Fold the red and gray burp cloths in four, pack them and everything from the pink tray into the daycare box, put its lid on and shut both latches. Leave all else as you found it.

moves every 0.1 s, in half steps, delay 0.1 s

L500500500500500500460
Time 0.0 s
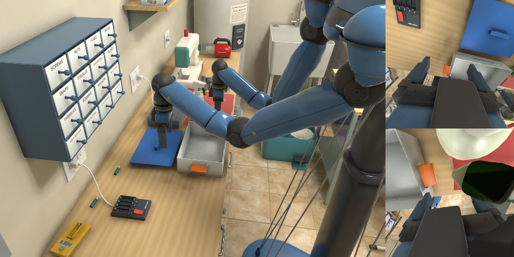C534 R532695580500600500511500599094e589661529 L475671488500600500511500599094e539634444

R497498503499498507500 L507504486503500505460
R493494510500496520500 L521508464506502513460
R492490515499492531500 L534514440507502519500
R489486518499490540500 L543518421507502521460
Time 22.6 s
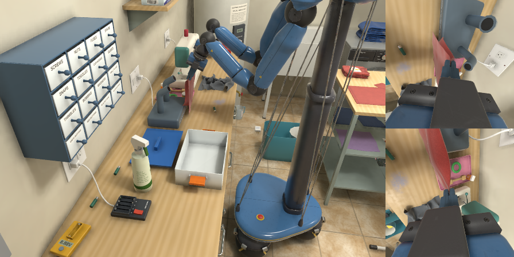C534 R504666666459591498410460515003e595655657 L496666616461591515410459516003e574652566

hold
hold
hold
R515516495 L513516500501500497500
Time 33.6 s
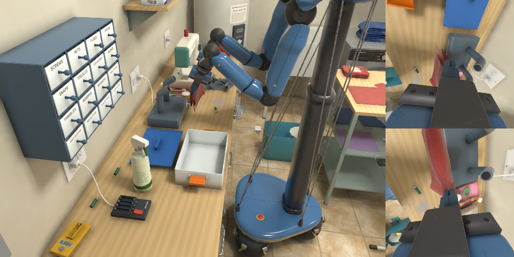C534 R508668626460591494409461516003e598656647 L500668581464592519409461516002e586657551

hold
R499498498 L499500498
L499500498
R500500500 L499498498
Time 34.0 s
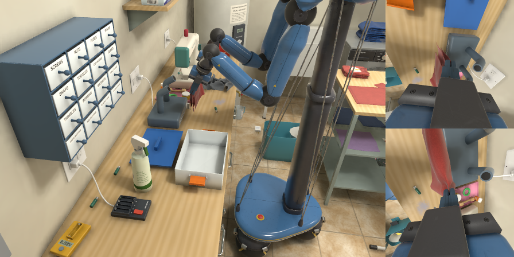C534 R508668625460591494409461516003e597656647 L500668580464592519409461516002e586657551

hold
hold
L500500500
hold
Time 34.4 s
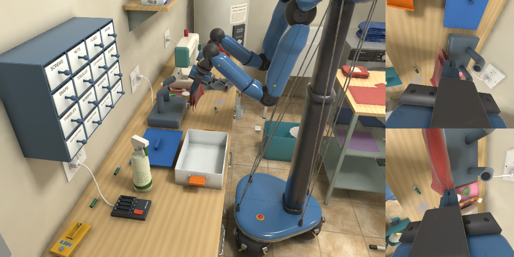C534 R508668626460591494409461516003e597656647 L500668580464592519409461516002e585657551

B500505500
B500514500
B500525499
B500535499
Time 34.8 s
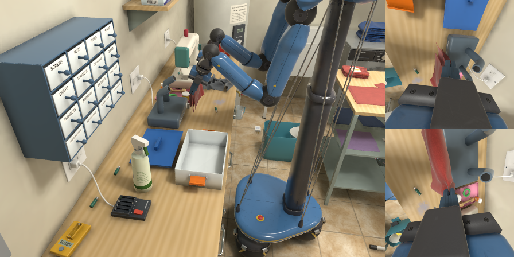C534 R508668624460591494409461516003e597656644 L499668579464592518409461517002e585657548

B501543500
B501548500
B501550499
B500550499
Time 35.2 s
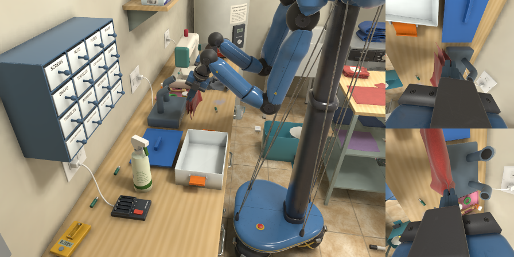C534 R504668605460591494409461516003e594656626 L496668560464592519409461516002e581657531

B500547499
B500541499
B501534499
B501525500
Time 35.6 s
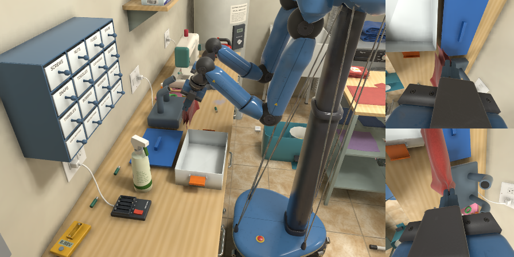C534 R500668585460591495409461517003e590656606 L492668539465592519409461517002e578657510

B500514500
hold
hold
hold
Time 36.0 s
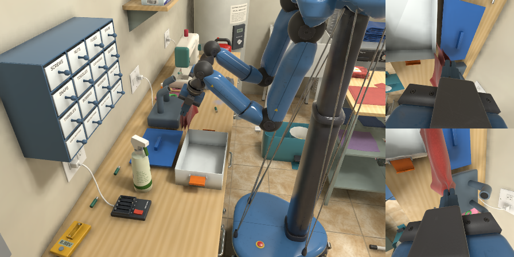C534 R499668577460592495409461517003e589656599 L490669532465591520409461517002e576657503

hold
hold
hold
hold
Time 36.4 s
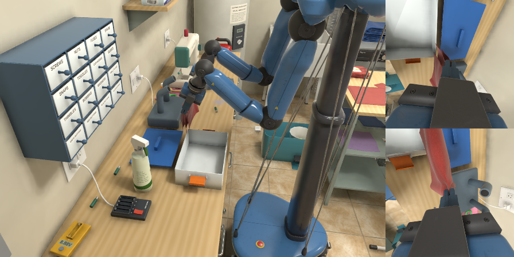C534 R499668579460591494409461517003e589656599 L491668534464592519409461517002e576657503

hold
hold
hold
hold
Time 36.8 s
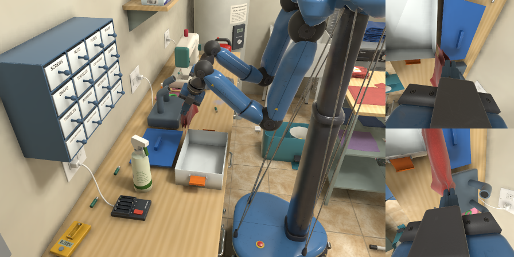C534 R499668578460591495409461517003e589656599 L490668533465592519409461517002e576657503

hold
hold
hold
hold
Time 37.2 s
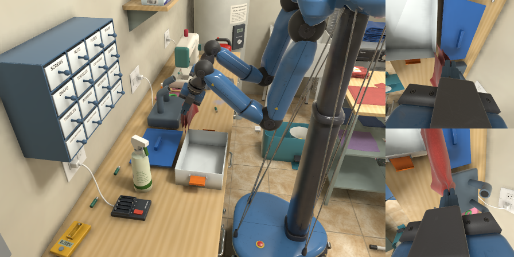C534 R499668578460591494409461517003e589656599 L491668533465592519409461517002e576657503

R518498476 L520500476
R533498447501498502500 L537500447501498502500
R537498419503496503500 L543500423502496504500
R536498397503496503500 L541500399502496504500
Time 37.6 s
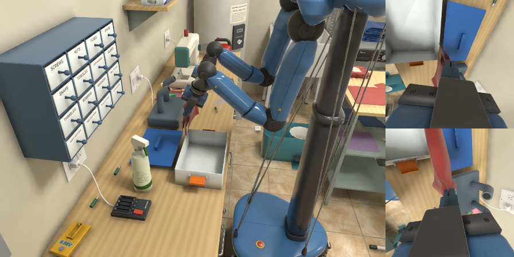C534 R502668573459591495409461516003e591656598 L494668528464591519409461516002e581658501

R524502381 L527504382
R511510376 L511510376
R499518397499500498500 L499518397498500496500
R491528427497500495500 L491530427497500495500
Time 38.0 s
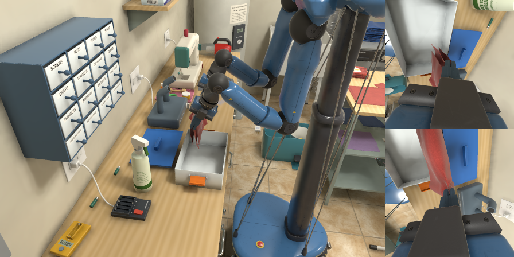C534 R508669548458591496410459514003e590655590 L501669503462590520410459514002e590659498

R480554461496498491500 L479554459498498490500
R475578483496498486500 L474578481496498486500
R482586495498500486500 L481584493496500486500
R496580500498500486500 L497580497496500486500
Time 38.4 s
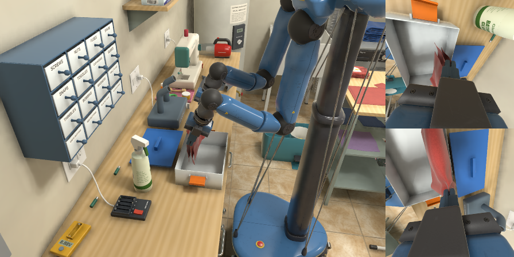C534 R504681536465593495407466515003e585653585 L497681492469593519407466514002e587659497

R513570499496500486500 L514570498499500487500
R530562497498500490500 L531562495498500490500
R545556497498500492500 L545554492498500492500
R555552494498500492500 L556552492498500492500
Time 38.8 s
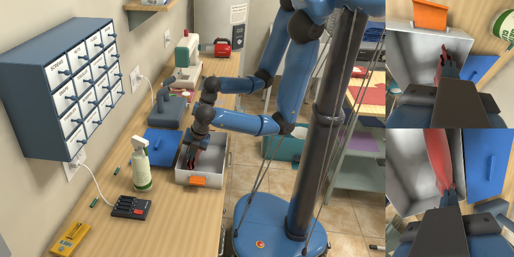C534 R506697536474596493404475515003e586653586 L499697491478596517404475515002e589659498

R558552491498500492500 L558552493498500492500
R558552491498498492500 L556550492498500492500
R549546493498498492500 L549546491498500492500
R540540495498500492500 L540540495498500492500
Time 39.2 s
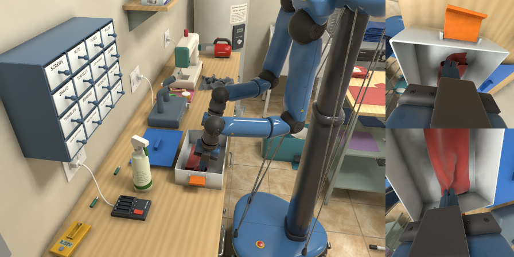C534 R519709534479598492403481515003e592656589 L512709489483597516403481516002e598659500

R527530496497500495500 L527528496497500495500
R514516498497500495529 L514516498498500496530
R506506499 L506508499
hold
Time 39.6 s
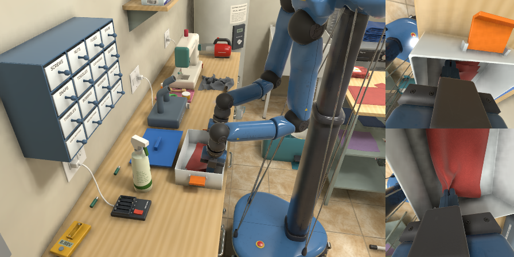C534 R525716533484598491402486516003e595656591 L518716488488598515402485516002e602658502

L502500499
R500500500
hold
hold
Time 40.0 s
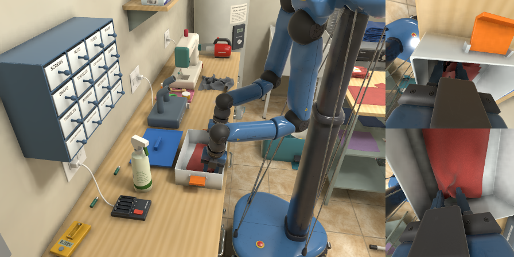C534 R525716533485598491402486516032e595656591 L518716488488598515402486516032e602658502

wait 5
R502500504 L500500504
hold
hold
hold
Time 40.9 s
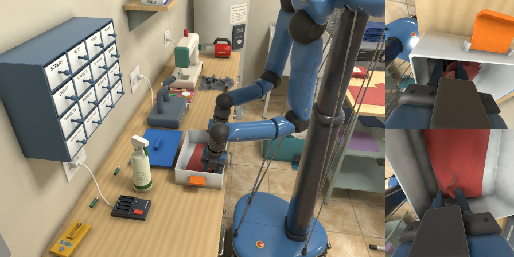C534 R526716533485598491402486516032e595656591 L518716488488598515402486516032e602658502

R503470503499500503512 L504468498502500499512
R505436506 L505434496
R505406515501500506500 L503406497501498506500
R502392528503502512500 L497390503499500512500
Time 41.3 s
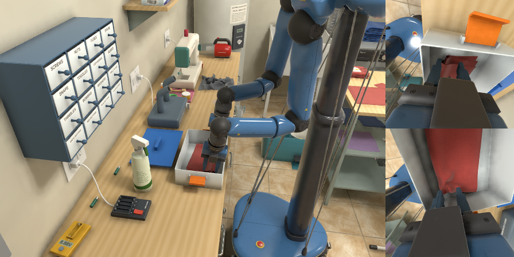C534 R526706535483598490402484516032e596657592 L519706488487598516402485516044e602658502

R500408542505506511500 L492408521496504511500
R497436554504512509500 L485438540495510509500
R501470568498522505500 L477470566494522505500
R508492580493532499500 L470492587489532501500
